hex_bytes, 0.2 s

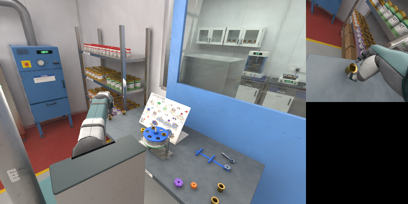R -372 683 1200, 0 100 0, -17 0 98, 27, tips 15 18 125, 15 75 126, 7 44 74. Base. Camera 729, 2 40 92, 100 -5 0

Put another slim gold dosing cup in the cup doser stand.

7F97FE83A800800800C957FC82C8008007C3800800800800800800800
